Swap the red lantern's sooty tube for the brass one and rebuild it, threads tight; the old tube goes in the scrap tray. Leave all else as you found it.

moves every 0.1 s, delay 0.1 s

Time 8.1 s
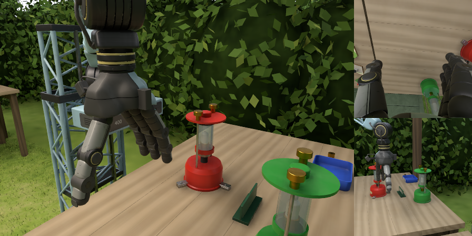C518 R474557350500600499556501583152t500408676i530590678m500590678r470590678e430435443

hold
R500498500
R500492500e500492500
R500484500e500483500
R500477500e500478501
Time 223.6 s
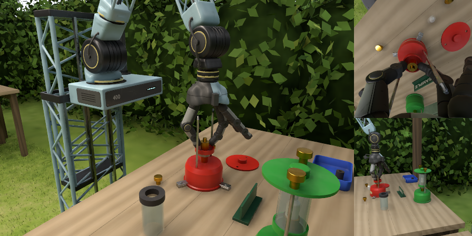C518 R520572420500600500595500531025t500474676i530624657m500522678r470624657e475409469

R500500500500520500500t500505499i500499501m500491497
R500500500500541500500t500516494i500494505m500476489r500496503
R500500500500550501500t500527489i500493506m500463480r500493506e516503516
R500500500500551501500t500528487i500492506m500460477r500493506
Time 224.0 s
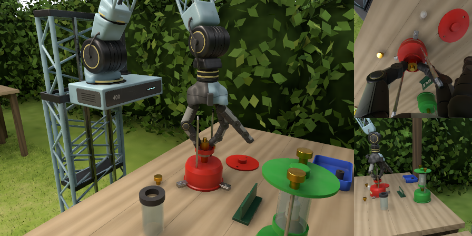C518 R520572420500600500600500494021t500476675i530621660m500520678r470622660e476409471

R500499500500550500500t500528488i500492506m500459477r500492506
R500499500500550500500i500492506r500492506
R500499500500550501500i500492505r500492506
R500499500500550501500t500521491i500495503m500468484e518505519
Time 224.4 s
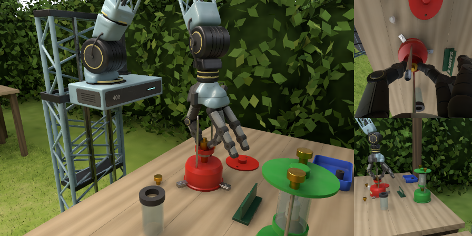C518 R520573420500600500567500426020t500476675i530612667m500519677r470613667e483410477

R500499500500550501500t500507498i500502499m500488496r500501499
R500499500500546501500t500499500i500506496m500500501r500504497
R500499500500528500500m500500499r500505496
R500500500500506500500m500500499r500507495
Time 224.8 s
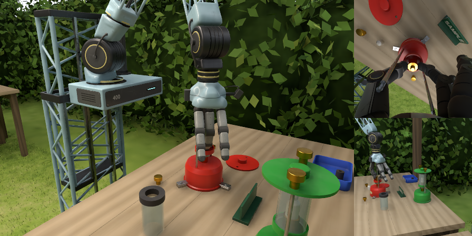C518 R520572419500600500503500400023t500475675i530612667m500521678r470610669e490413484

R499500501500480500500t500500499m500500499
R500500501499459500500t500498500m500502500r500506496
R500500500500451500500t500497500r500501499
R500500500500450500500
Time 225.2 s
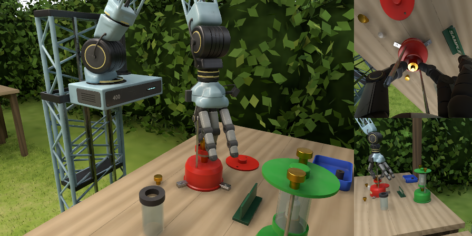C518 R520572420500600500540500408027t500474675i530614665m500523678r470616665e488412482

R500500500500450499500t500499500r500499500
R499499501501450499500i500505497m500502500r500503497
R499500500500450500500i500508494r500509493e488497487
R500500500500450500500i500509493m500499500r500514488
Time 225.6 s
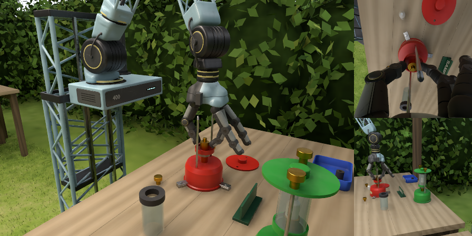C518 R520572420500600500593500462029t500472675i530618663m500525678r470611668e481410475

R500500501501450500500t500504500m500495500
R499499500501454499500
R500500500500472499500t500504501m500495500
R500500500500490500500t500503499m500493498
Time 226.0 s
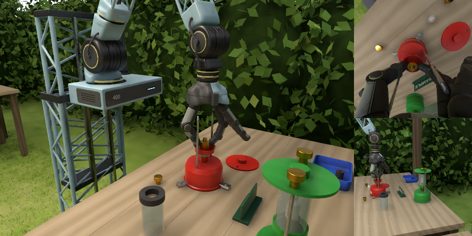C518 R520572420500600500597500526025t500474675i530623659m500522678r470619662e475409469

Rt500514495i500498501m500477490r500503498
Rt500524489i500494505m500464481r500499501
Rt500527488i500492507m500460478r500495504
Rt500528488i500493505m500459478r500492506
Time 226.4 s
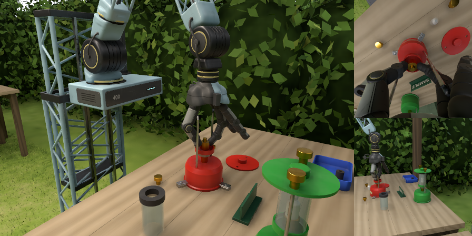C518 R520573420500600500594500535020t500476675i530617664m500519677r470619662e475409468

Ri500494504m500460478r500492506
Rt500527488i500495504r500494504
Ri500493504r500494504
hold
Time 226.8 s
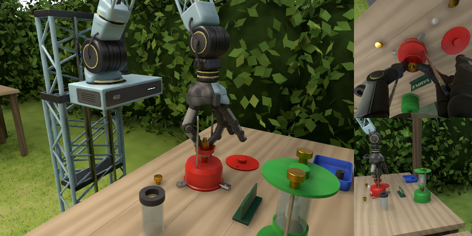C518 R520573420500600500594500535020t500476675i530610669m500519677r470610669e475409468

Ri500496503r500495503
Ri500494503
R500499499500512500500i500496502r500497502
R500499499500532500500i500500499r500497502
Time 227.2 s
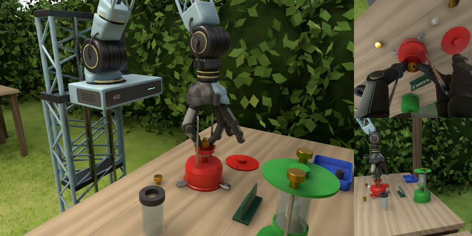C518 R520573420500600500595500532020t500476675i530602674m500519677r470605672e475409468

R501499499500546500500i500498501r500498501e513502516
R501499499500550501500
R500499499499550501500i500495502
R500499499499551501500i500497501r500499500
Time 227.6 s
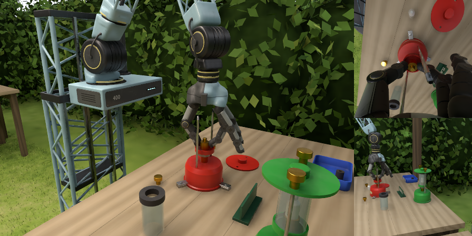C518 R520573420500600500597500475020t500476675i530600674m500519677r470602674e480410474

R500499499500551500500
R500499499500550500500i500497501r500497501
R499498499500549501500t500514495i500499500m500478491r500499500
R500499500500550501500t500501500i500501500m500499500r500501500e518506519
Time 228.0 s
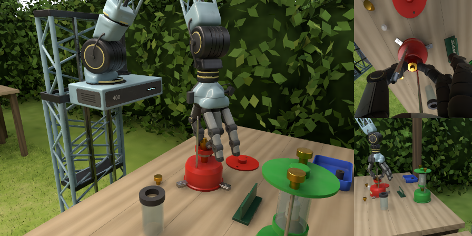C518 R520573419500600500543500410020t500476675i530595676m500519677r470600674e485411480

R500499500500539501500t500499500m500501500
R499499500500518500500
R499500500500492500500t500499499
R499500500500468500500m500500499
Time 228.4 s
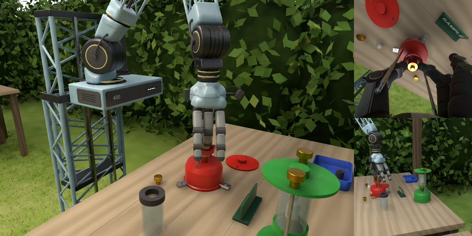C518 R520572419500600500502500400025t500474675i530597675m500522678r470602674e491413485

R500500501500454500500t500498499m500501499
R500500500500450500500t500498500
R500499500500449499500m500501500
R500499501500449499500t500501500
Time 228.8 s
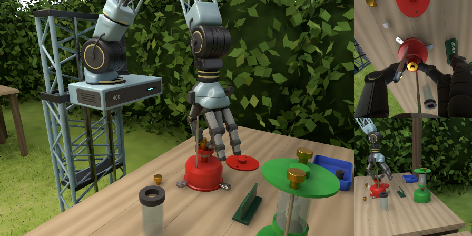C518 R520572419500600500564500424027t500472675i530597676m500523677r470601674e485411480

R500500501500450500500t500501501i500512493m500503501r500511493
R500500500500451500500t500500501i500516490r500517489e489498487
R500500500501450500500t500500501i500525483m500498501r500521484
R499500501501450500500t500504500m500496500
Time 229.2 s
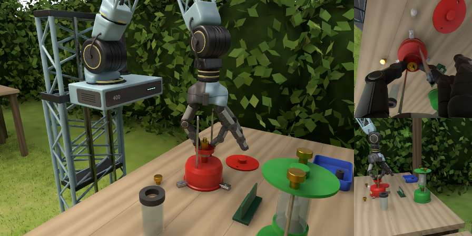C518 R520572420500600499600500490029t500472675i530610668m500525678r470614666e479409473

R499500500500462499500t500504500m500495500
R500499500500482499500t500504500m500495500
R500500500500508500500t500504499m500493498r500501500
R501500500500532501500t500515495i500498501m500477490r500495504
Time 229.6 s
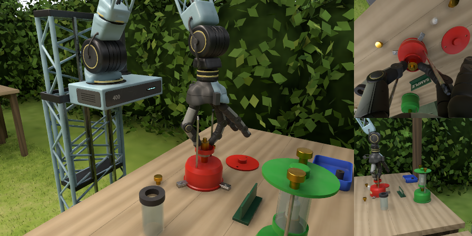C518 R520572420501600500594500533024t500474676i530623659m500521679r470624657e474409469

R501500500500546500500t500525489i500495505m500463480r500493506
R500500500500550500500t500528487i500492507m500460477r500492506e515502515
R500499499500551500500t500529487i500492506m500459478r500492506
R500499500500550501500i500492506r500492506
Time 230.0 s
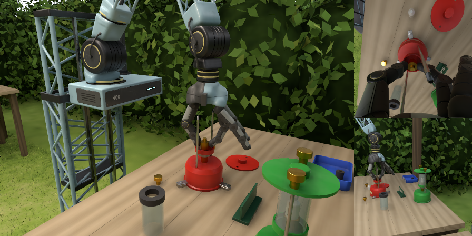C518 R520573420500600500594500466020t500476675i530616664m500519677r470617663e479409473

R500499500500550501500i500493505r500492505
R500499500500550500500r500492505
R500499500499550500500t500515495i500499500m500478491r500498501e516505518
R500499500500550501500t500501500i500503498m500499500r500505497
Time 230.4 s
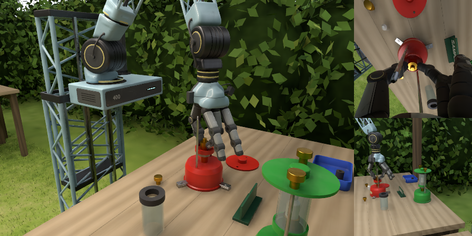C518 R520573419500600500543500410020t500476675i530608670m500519677r470608669e485411480

R500499500500538501500t500499500m500501500
R500499500500518500500
R500500500500493500500t500499499
R500500500500468500500m500500499
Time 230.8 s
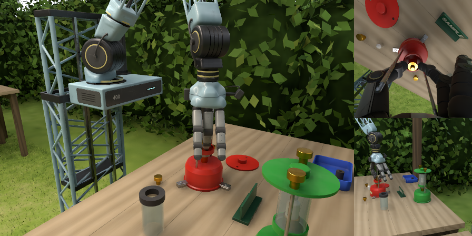C518 R520572419500600500500500400025t500474676i530612668m500522678r470613666e490413485

R500500500500453500500t500497499m500502499
R499500500500449500500t500497500
R500500500500450500500
R500499500501450500500t500499501i500505496m500502501r500505497e486497487
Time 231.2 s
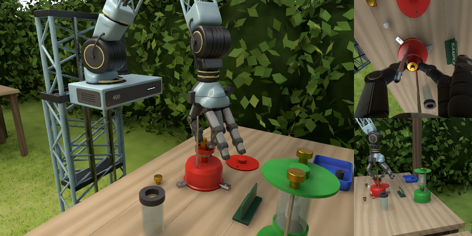C518 R520572419500600499557500418028t500472675i530612668m500523677r470613666e485411479

R500499501501450499500t500500501i500506495m500502501r500508494
R500500501500450499500i500505496m500502501r500508494
R499500500500450499500t500502500i500511490m500498500r500507494
R499500500500451500500t500505500m500495500
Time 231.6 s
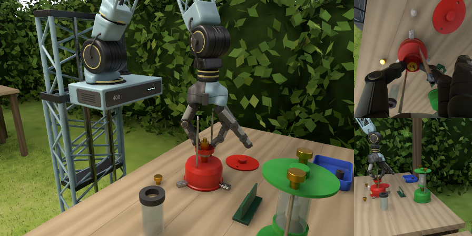C518 R520572420500600500598500481031t500471676i530613666m500525678r470620661e479409473

R499500500500462500500
R500500500501482500500t500505500m500495500
Rt500504499i500506495m500493498
Rt500515494i500503498m500477490r500497503
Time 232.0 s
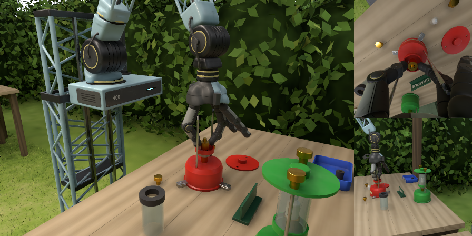C518 R520572420500600500594500535024t500475676i530619662m500522678r470625657e474409469

Rt500525489i500498502m500463481r500493506
R500500500500512500500t500528487i500492506m500459477r500491507
R500499500499532500500t500528487i500492506r500492506
R500499500499546500500i500492506r500492506e515501516
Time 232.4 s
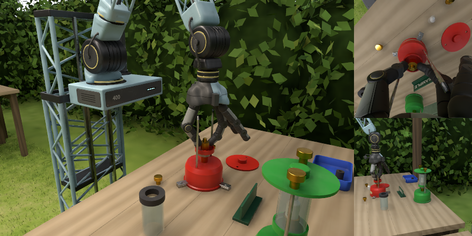C518 R520572420500600500596500528020t500476675i530618663m500519677r470618662e475409469

R501499500500550501500i500492505r500492505
R501499500500550501500i500492505r500492505
R500499500500550500500i500493504r500492505
R500499500500550500500i500493504r500492505
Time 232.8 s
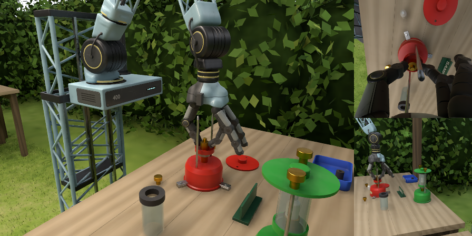C518 R520573419500600500585500448020t500476675i530606671m500519677r470607670e481410475

R500499499500550501500i500493504r500492504
R500499500500550501500t500515495i500499501m500478491r500498501
R500499500499550501500t500501500i500504498m500499500r500505497e517506519
R500499500500538501500t500499500m500501500
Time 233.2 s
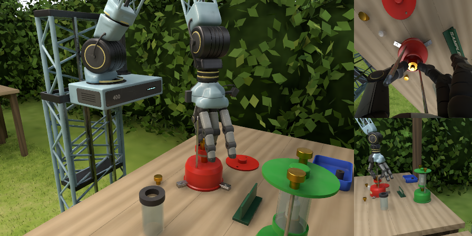C518 R520572419500600500525500403021t500476675i530602674m500520677r470600674e487411481

R501499500500518500500i500503498
R500500499500493500500t500499499
R500500500500468500500m500500499
R500500500500453500500t500498500m500502500
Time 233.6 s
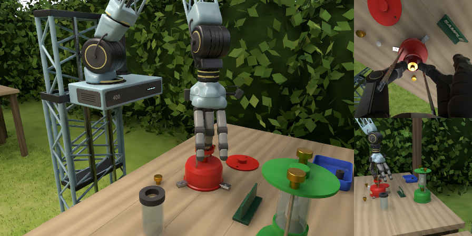C518 R520572419500600500513500401025t500474675i530605671m500522678r470605671e490413484

R499500500500449499500t500497500m500502500e485495486
R499500500500450499500
R500499501500450500500
R500499501500450500500t500501500i500509494m500502500r500509494
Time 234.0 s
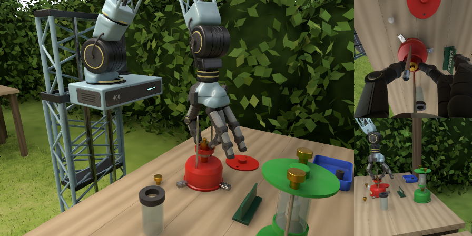C518 R520572419500600499572499430029t500472675i530606671m500524678r470606671e484410478

R500500500501450500500t500501500i500514490r500514490
R499500500501450500500t500502501i500517487m500497501r500517487
R499500500500450499500t500504501
R500500501500462499500m500495500
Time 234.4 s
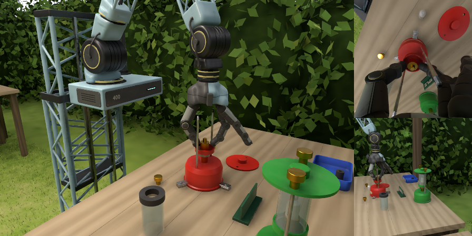C518 R520572420500600500600500500029t500472675i530618662m500525678r470618662e477409472

R500500500500482500500t500505500m500494500
R501500500500508500500t500505498m500492497r500501500
R500500500500532500500t500516494i500495504m500476490r500495504
R500500500500546500500t500526488i500493506m500463480r500493506e515502514
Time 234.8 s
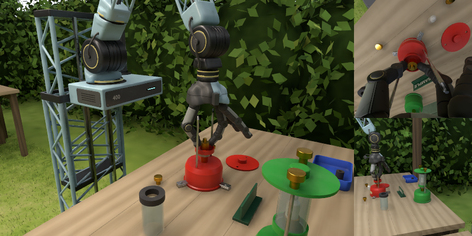C518 R520572420500600500596500528023t500474676i530624657m500521679r470625657e475409469

R500500500500551501500t500529486i500492506m500459476r500493506
R500499500500551501500t500529487i500492506m500458477r500492506
R500499500500550500500i500492506r500492506
R500499499500550500500i500492505r500492505
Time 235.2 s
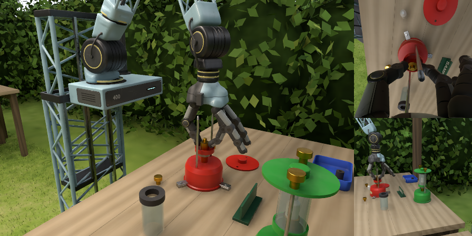C518 R520573419500600500585500448020t500476675i530614665m500519677r470615665e481410475

R500499499500550501500i500492505r500492505
R500499500500550501500t500515495i500498501m500477491r500498501
R500499500500550501500t500501500i500505497m500499500r500505497e517506520
R500499500500538500500t500499500m500501500
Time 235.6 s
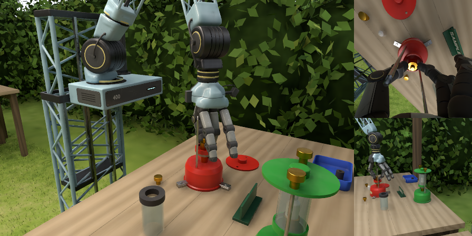C518 R520572419500600500525500403021t500476676i530607670m500520678r470608669e487411481

R501499500500518500500
R500500499500493500500t500499499r500501499
R500500500500468500500m500500499
R500500501500453500500t500497499m500503499
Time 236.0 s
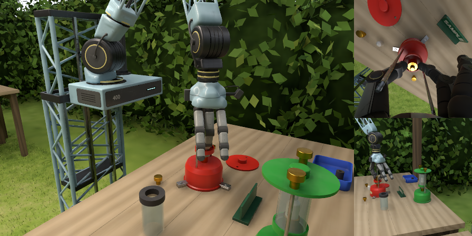C518 R520572419500600500513500401025t500474676i530612667m500522678r470613666e490413485

R499500500500449500500
R500500500500450500500t500498500m500502500
R500499501500450500500i500505496m500502501r500505497
R499499501500450499500t500500501i500509494r500508494
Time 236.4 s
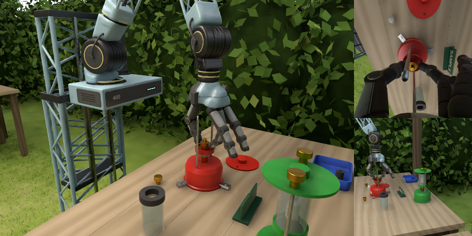C518 R520572419500600500572500430030t500471675i530612667m500524677r470613666e483410478

R499500500501450499500i500509493r500508494e487497486
R500500500501450500500t500502501i500508494m500497500r500507494
R500500501500450500500t500504500m500495500r500504496
R499499500500462499500t500505500m500495500
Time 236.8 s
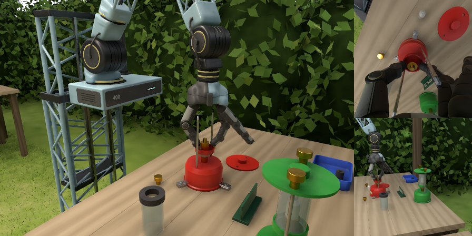C518 R520572420500600500600500510029t500472676i530623658m500524678r470624658e478409472

R499499499500483500500t500501500m500495500
R501500500500496500500t500501500m500498500
Rt500510496i500498502m500482493r500502498
Rt500522491i500494505m500469484r500499500
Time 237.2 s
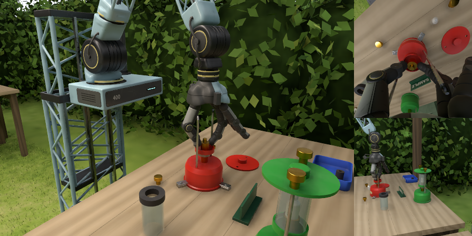C518 R520572420500600500594500535024t500473676i530624657m500521678r470620662e475409469

R499501500500512500500t500530487i500492506m500459477r500496503
R500500500500533500500i500492506m500460478r500495504
R500500500500546500500i500492506m500460478r500496503
R500500500500550501500i500492505r500497502
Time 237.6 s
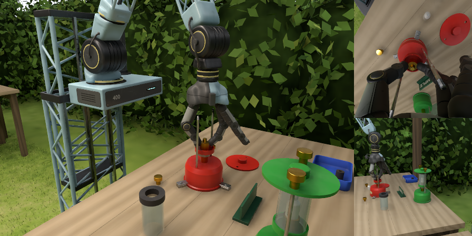C518 R520572420500600500600500503020t500476675i530616664m500519677r470612668e476409471

R500500500500550501500i500492505
R500500500500550500500i500492505r500498501e516503516
R500500500500550500500i500492505r500497502
R500500500500550501500i500492505r500496502
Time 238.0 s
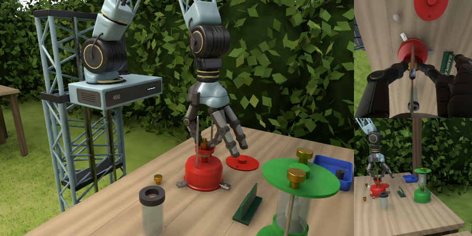C518 R520572419500600500574500433020t500476675i530606671m500519677r470608670e482410477

R500500500500550501500t500514495i500498501m500478491r500499501
R500500500499550500500t500499500i500505497m500499500r500502499
R500500500499538500500m500501500
R500500500500518500500
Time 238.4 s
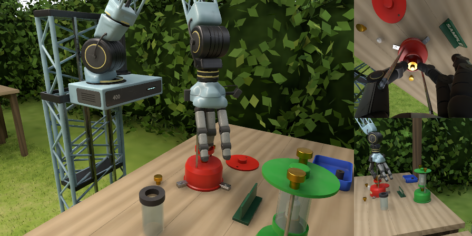C518 R520572419500600500509500400023t500475675i530604672m500521678r470608670e489412483

R500500500500493500500t500499500r500499501
R500500500500468500500m500500499
R500500500500454500500t500497500m500502500e488496488
R500500500500450500500r500501499
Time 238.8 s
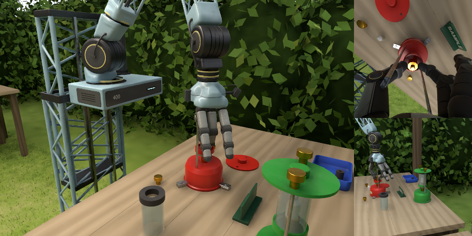C518 R520572419500600500531500405026t500474675i530606670m500522678r470607671e488412483

R500500501500449500500
R500499500500450499500i500508495m500503500r500508494
R500500500501450499500t500501500i500513491r500511492
R500500500501450500500t500501500i500513490r500512491
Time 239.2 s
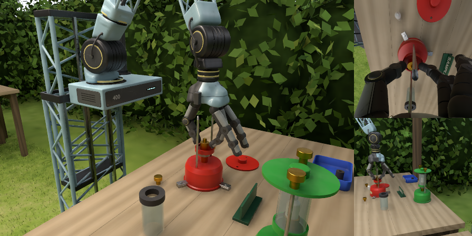C518 R520572419500600500589499453030t500471675i530611668m500525678r470612668e482410477

R500500500500450500500t500503500i500511491m500496500r500511491
R499499501500450499500t500504500
R499499501500462499500
R500500500500482500500t500499500m500496500
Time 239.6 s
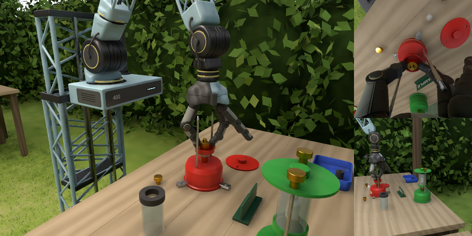C518 R520572420500600500598500519026t500473676i530623658m500523678r470623658e475409470

R501501500500508500500t500504499m500493498
R500501500500533500500t500515495i500495505m500477491r500497503e511502511
R499500500500546501500t500526489i500493506m500465482r500493506
R500500500500550501500t500528488i500493506m500460478r500493506
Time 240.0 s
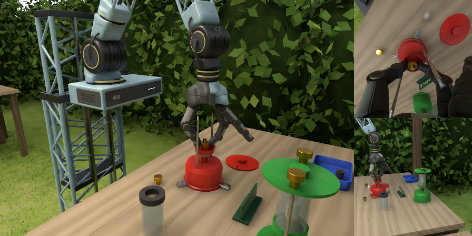C518 R520572420500600500600500503021t500476675i530622659m500520677r470623659e476409471

R500500500500551500500t500528488i500492506m500460478r500492506
R500499500500551500500i500492506r500492506
R500500499500550500500i500492506r500492506
R501500499500550501500i500492505m500459478r500492505e517505517
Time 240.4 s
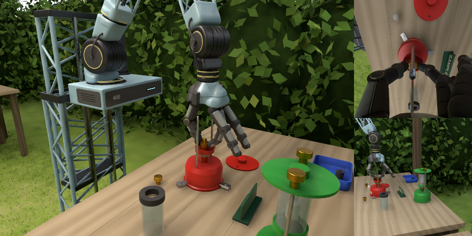C518 R520572419500600500574500432020t500477675i530612667m500520677r470613666e482410477

R500499499500550501500t500514495i500498501m500478491r500498501
R500500500499549500500t500501500i500505497m500499500r500505497
R500500500499538500500t500499500m500501500
R500500500500518500500
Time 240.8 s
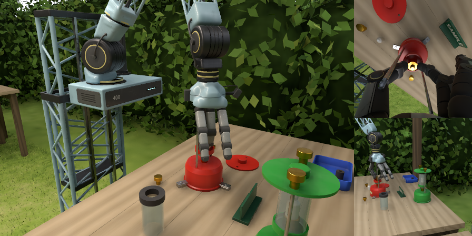C518 R520572419500600500509500400023t500475676i530612667m500521678r470612667e489412483

R501500499500493500500t500500499m500500499
R500500500500468500500t500499500
R500500500500454500500t500498500m500502500e489495487
R500500500500450500500
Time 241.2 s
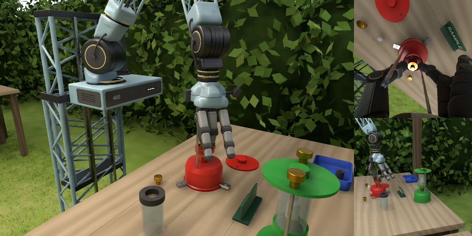C518 R520572419500600500522500402025t500474675i530614666m500522677r470614666e488412483

R500500501500449500500t500498499
R499500500500450499500
R499499500501450499500i500502498m500501500r500502498
R500500500501450500500t500500501i500506495m500502501r500506495
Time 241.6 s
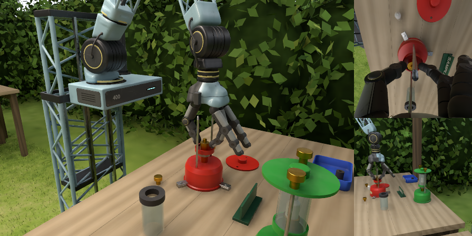C518 R520572419500600500589499453029t500472675i530614666m500524677r470614666e482410476

R500500501500450500500t500501501i500511491m500498500r500510491
R500500501500450499500t500502501m500496500e488498489
R499499500500462499500t500504500
R500500500500482500500t500504500m500496500
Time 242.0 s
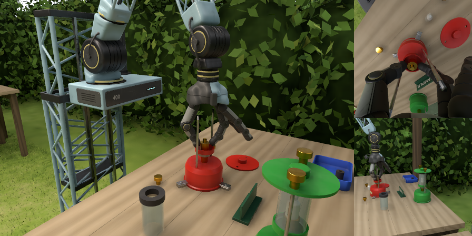C518 R520572420501600500596500526026t500473676i530624658m500522678r470623658e476409470

R500500500t500504500m500501500
Rt500509497i500499501m500485495r500498502
Rt500519492i500495504m500470486r500495504
R500500500500512500500t500527487i500491507m500458477r500493506
